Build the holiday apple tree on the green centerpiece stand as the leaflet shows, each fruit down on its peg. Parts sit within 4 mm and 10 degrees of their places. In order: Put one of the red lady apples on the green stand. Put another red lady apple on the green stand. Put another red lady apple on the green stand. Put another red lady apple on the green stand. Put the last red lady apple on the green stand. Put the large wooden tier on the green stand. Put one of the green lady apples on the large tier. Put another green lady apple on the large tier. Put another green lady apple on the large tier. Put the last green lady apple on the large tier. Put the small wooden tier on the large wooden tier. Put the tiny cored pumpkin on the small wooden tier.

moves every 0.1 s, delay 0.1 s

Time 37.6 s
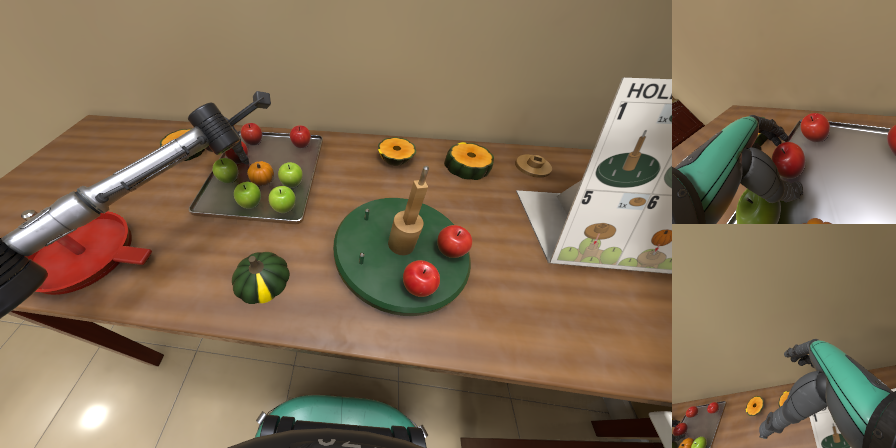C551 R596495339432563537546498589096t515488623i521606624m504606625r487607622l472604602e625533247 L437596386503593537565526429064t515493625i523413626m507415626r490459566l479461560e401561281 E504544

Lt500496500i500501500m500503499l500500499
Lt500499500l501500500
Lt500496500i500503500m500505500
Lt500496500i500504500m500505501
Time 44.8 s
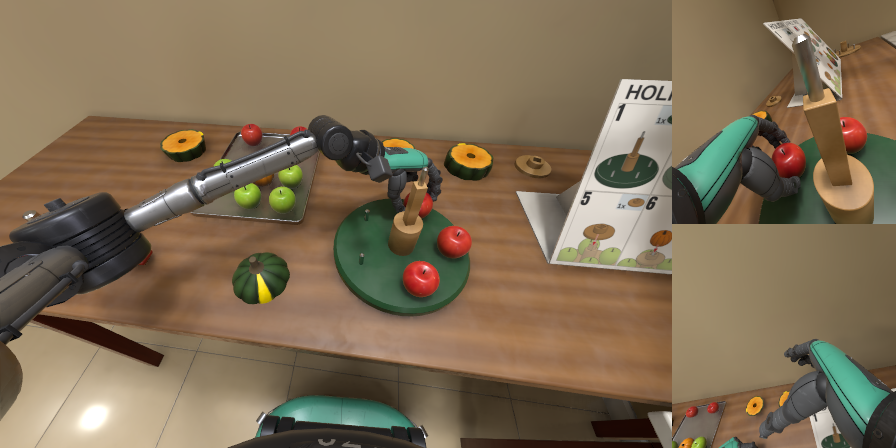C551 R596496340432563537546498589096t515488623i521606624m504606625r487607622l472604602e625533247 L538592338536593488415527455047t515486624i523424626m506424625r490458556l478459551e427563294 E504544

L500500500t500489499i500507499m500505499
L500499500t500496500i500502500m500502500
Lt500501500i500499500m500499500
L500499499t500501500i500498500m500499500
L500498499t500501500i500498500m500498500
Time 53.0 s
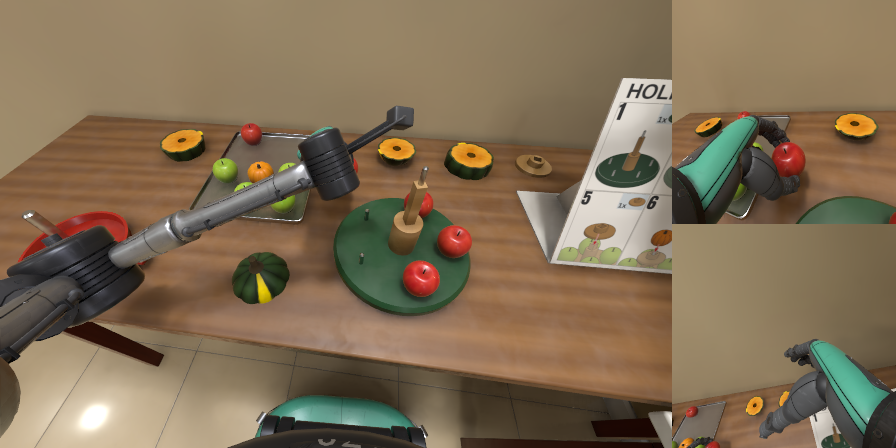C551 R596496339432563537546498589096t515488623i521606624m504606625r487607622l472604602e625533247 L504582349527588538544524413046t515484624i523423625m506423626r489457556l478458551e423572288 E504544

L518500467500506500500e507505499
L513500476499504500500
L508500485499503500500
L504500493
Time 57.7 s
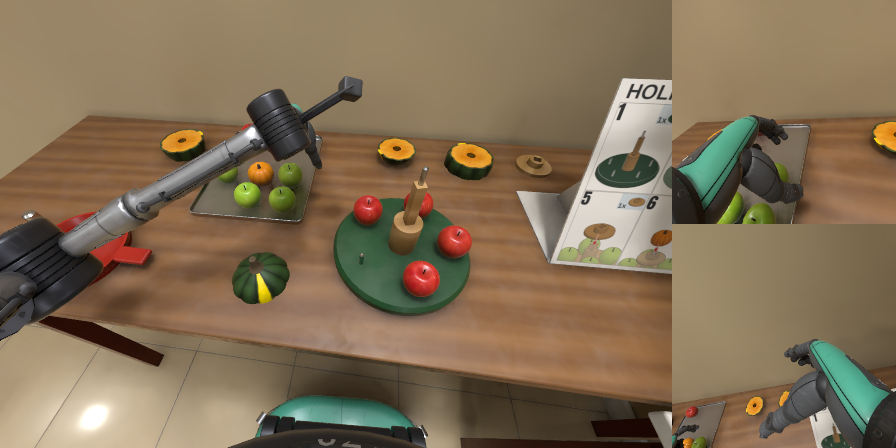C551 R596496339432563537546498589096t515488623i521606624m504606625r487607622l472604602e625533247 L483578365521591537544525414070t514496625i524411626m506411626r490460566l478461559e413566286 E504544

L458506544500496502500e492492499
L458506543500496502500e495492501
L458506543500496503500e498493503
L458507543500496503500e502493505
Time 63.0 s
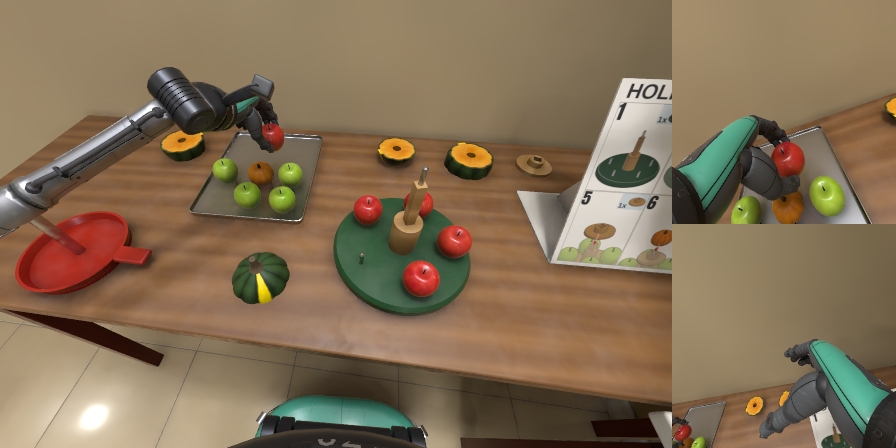C551 R596496339431563537546498589096t515488623i521606624m504606625r487607622l472604602e625533247 L466578370526593527502527404047t515484624i524422625m506422625r490458556l478458551e393556275 E504544

L530499454499520500500e489495489
L531500454499521499500
L531502454499521499500
L531503455500520499500
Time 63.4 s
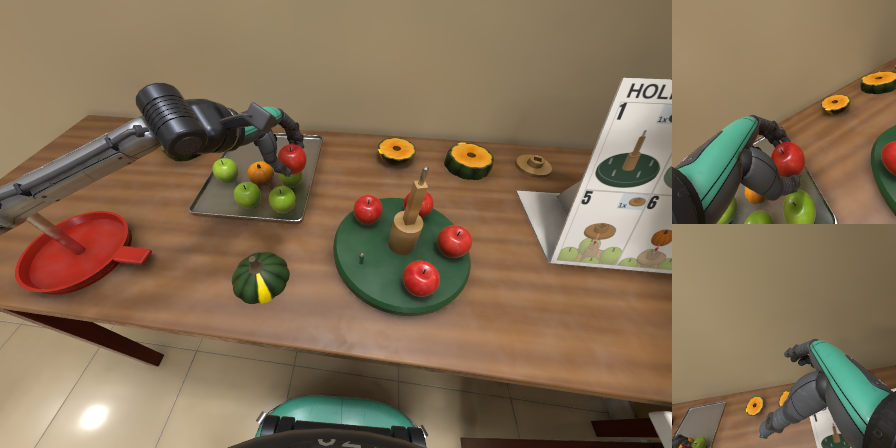C551 R596496339432563537546498589096t515488623i521606624m504606625r487607622l472604602e625533247 L479577351533593517474527407047t515484624i524422625m506422625r490458556l478458551e388554270 E504544

L531504455500520499500
L531505455499520500500
L531506456499520500500
L532505456500520499500
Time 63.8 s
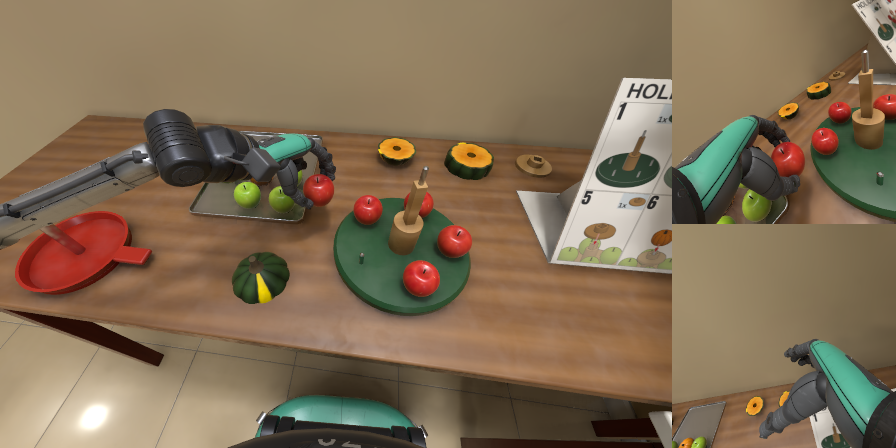C551 R596496339432563537546498589096t515488623i521606624m504606625r487607622l472604602e625533247 L492579331536593507448526419047t515484624i524422625m506422625r490458556l478458551e388555269 E504544

L530504459500519499500t502486498i499506499m500508498r500499500
L526504465500516500500
L520503473500512500500
L513502482499509500500
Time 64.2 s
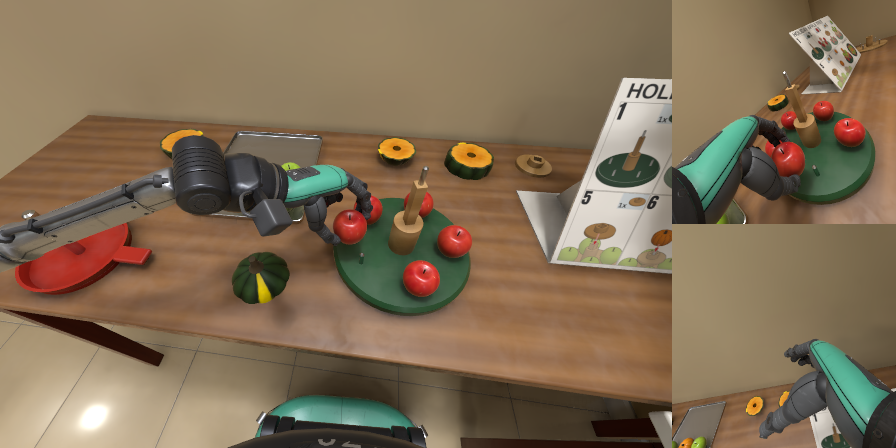C551 R596496339432563537546498589096t515488623i521606624m504606625r487607622l472604602e625533247 L505581313537593497428527436047t516484624i524422625m506422625r490457556l478458551e391558272 E504544

L508500490499505500500e503499505
hold
hold
hold
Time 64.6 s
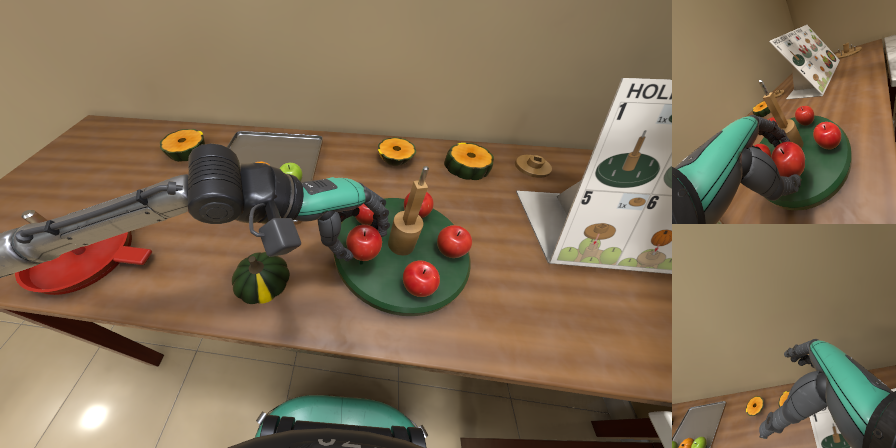C551 R596496339432563537546498589096t515488623i521606624m504606625r487607622l472604602e625533247 L509582308537593494423526442047t516484624i524422625m506422625r490457556l478458551e393559273 E504544

hold
hold
L499500500
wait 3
L500500500
L500502501
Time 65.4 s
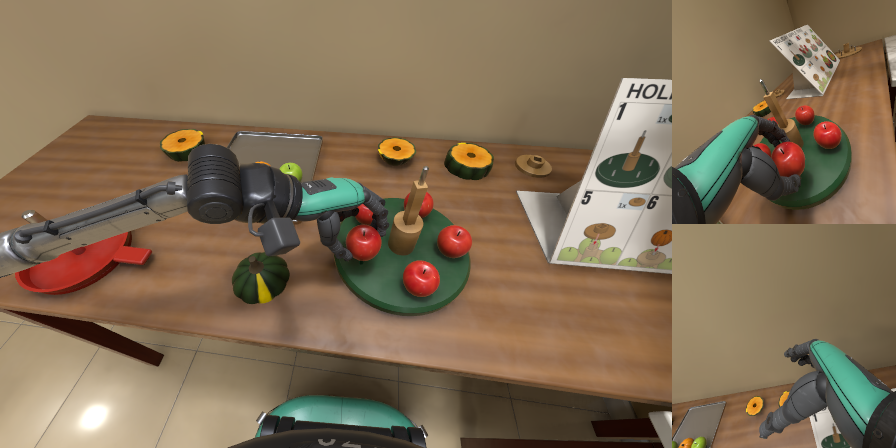C551 R596496339432563537546498589096t515488623i521606624m504606625r487607622l472604602e625533247 L509582308537593493423526441047t516484624i524422625m506422625r490457556l478458551e393559273 E504544

L500503502
L500504502
L500505501
L500505500t500486498
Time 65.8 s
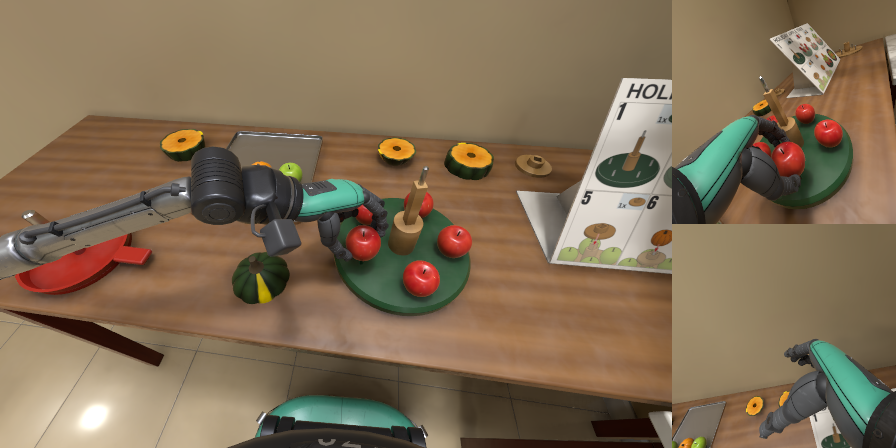C551 R596496339432563537546498589096t515488623i521606624m504606625r487607622l472604602e625533247 L509584309537593493423526441047t516484624i524422625m506422625r490457556l478458551e393559273 E504544

L500505500
L500505500
L500505500
L500505500
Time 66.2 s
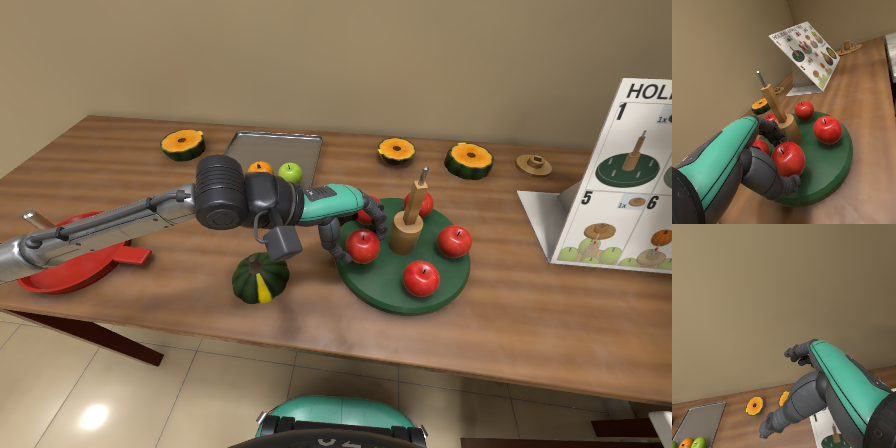C551 R596496339432563537546498589096t515488623i521606624m504606625r487607622l472604602e625533247 L509586309537593493423526441047t516484624i524422625m506422625r490457556l478458551e393560273 E504544

L499505500
L499506499
L500506499
L500505500
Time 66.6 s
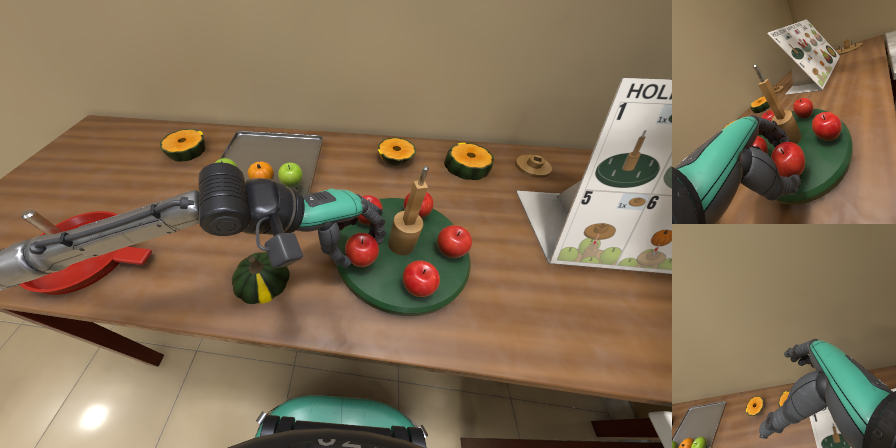C551 R596496339432563537546498589096t515488623i521606624m504606625r487607622l472604602e625533247 L509589309537593493423526441047t516484624i524422625m506422625r490457556l478458551e393561272 E504544

L500505500
L500505500
L500505500
L500505500
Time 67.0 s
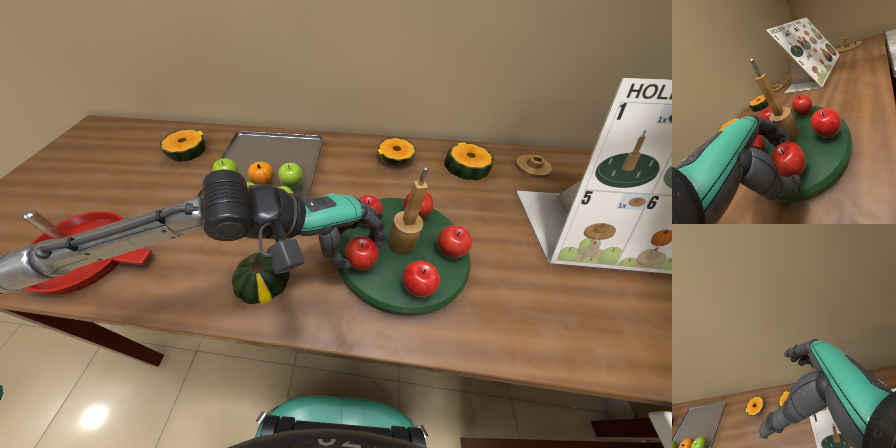C551 R596496339432563537546498589096t515488623i521606624m504606625r487607622l472604602e625533247 L509591309537593493423526441047t516484624i524422625m506422625r490457556l478458551e393562271 E504544

hold
hold
L500502500
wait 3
Ri501500500r500492501l500499501
Ri502500500m501500500r500462496l502480507
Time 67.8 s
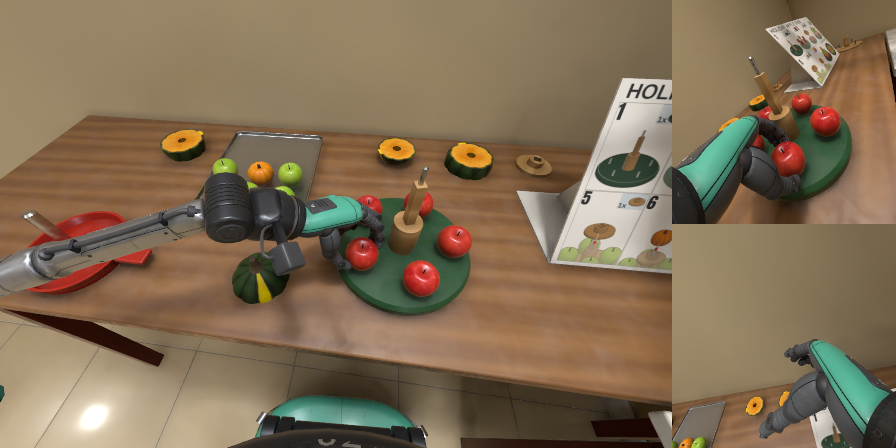C551 R596496339432563537546498589096t515488623i521606624m504606625r487607622l472604602e625533247 L509592309537593494423526442047t516484624i524422625m506422625r490457556l478458551e393562271 E504544

Rm502500500r502438471l505448498
Ri502500500m502500500r502449450l507439471
Rr503477453l505462452 Lt499486498m500508498
Rl502489465
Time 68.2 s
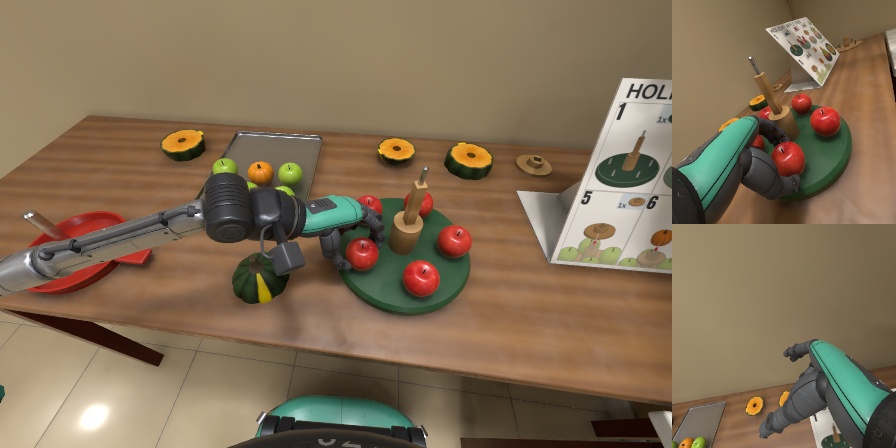C551 R596496339432563537546498589096t515488623i523605624m506606625r489544592l477550598e625533247 L509592309537593494423526442047t516484624i524422625m506422625r490457556l478458551e393562271 E504544

Rl500501484
Rr500500498
Rr500500499
R498497502501500502500l500500499
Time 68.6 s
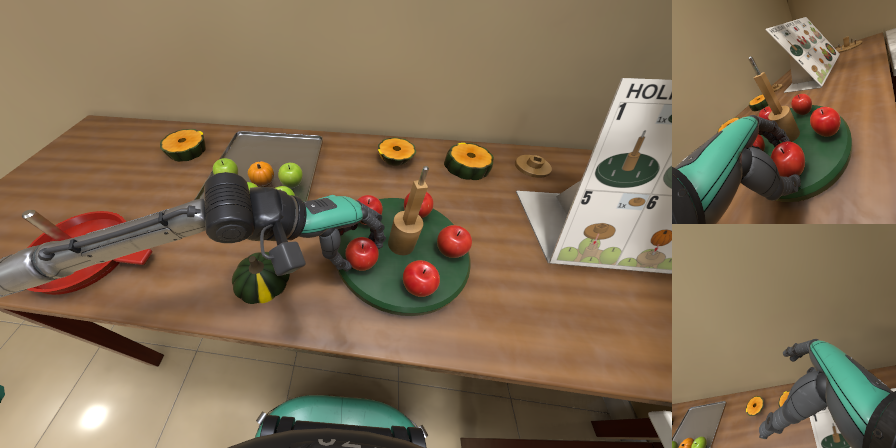C551 R596496339432563537546498589096t515488623i524605624m506606625r490540567l479539561e625533247 L509592309537593494423526441047t516484624i524422625m506422625r490457556l478458551e393562271 E504544

R494493505502501506500r500500499
R491488509504501510500
R487483512506501515500e498501506
R484477514507501520500e497502508
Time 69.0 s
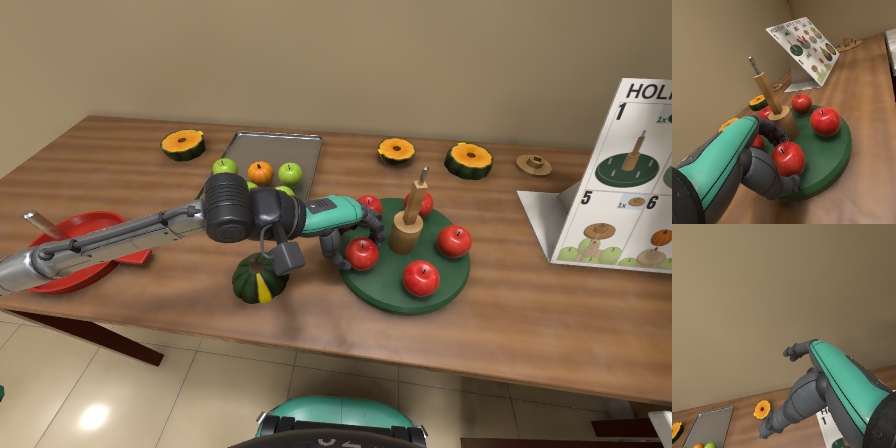C551 R593492341427556539547499588096t515488623i524605624m506606625r490540566l478539560e625534249 L509592309537593494423526441047t516484624i524422625m506422625r490457556l478458551e393562271 E504544

R482471515507501524500e496502510
R481465515508500529500e495502512
R480460514508498534500e494503513
R481456513508496538500e493504515
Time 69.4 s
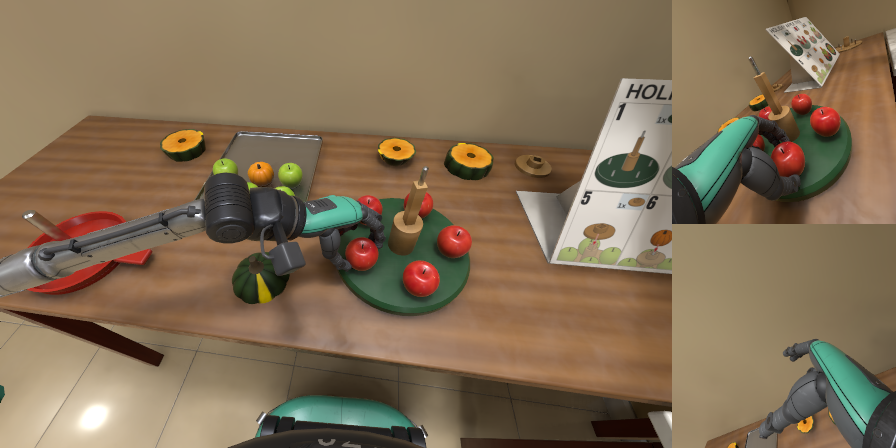C551 R585479348414524544547507588096t515488623i524605624m506606625r490540566l478539560e623535253 L509592309537593494423526441047t516484624i524422625m506422625r490457556l478458551e393562271 E504544

R483451510507494542500e492504516
R486449507506491546500e491505516
R491447503506488550500e489505518
R497449500505484553500e488505518
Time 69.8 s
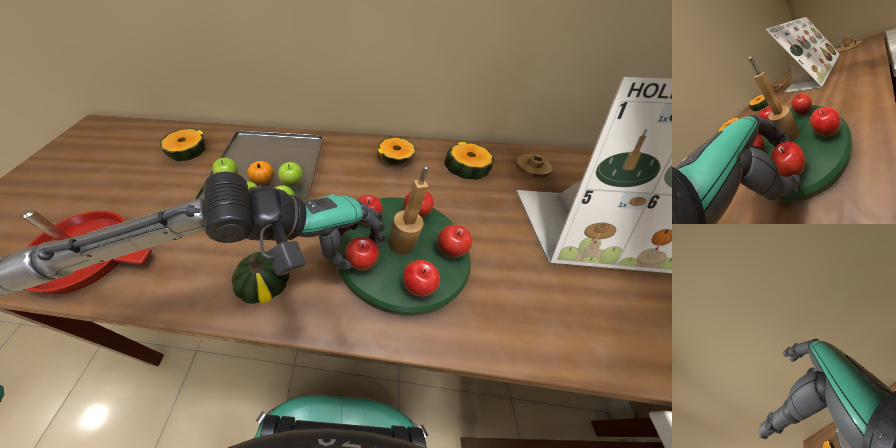C551 R578456352414465536530522593096t515488623i524605624m506606625r490540566l478539560e619535260 L509592309537593493423526441047t516484624i524422625m506422625r490457556l478458551e393562271 E504544

R504453497505480554500e487504519
R510457495505476555500e485505520
R515464495505471556500e483505521
R520472496506468555500e482503521
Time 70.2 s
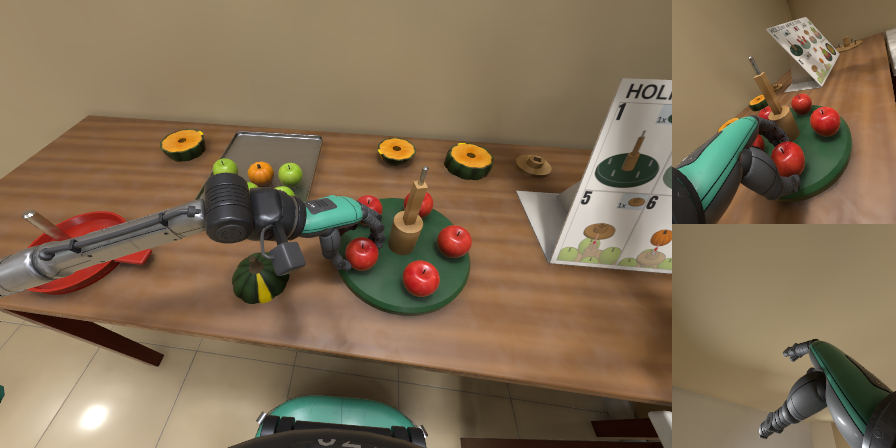C551 R581433350459410513484522596096t515488623i524605624m506606625r490540566l478539560e613537269 L509592309537593494423526441047t515484624i524422625m506422625r490457556l478458551e393562271 E504544

R523481497508465554500e482503519
R524490498510463553500e481502519
R523498500512462551500e480502518
R522506504513463550500e478502518
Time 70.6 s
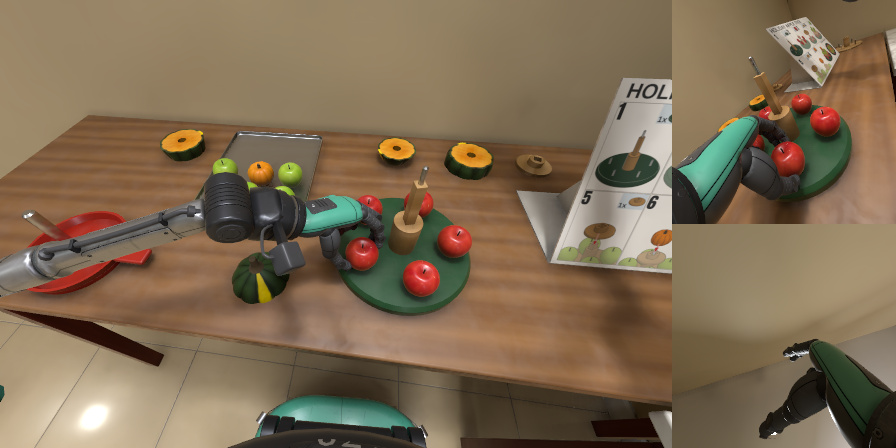C551 R593424348534406501437478574096t515488623i524605624m506606625r490540566l478539560e606538277 L509592309537593494423526441047t515484624i524422625m506422625r490457556l478458551e393562271 E504544

R519514505516464548500e478501517
R514520507519466545500e478501516
R510523508520468543500e478500515
R506526509521471540500e479499514
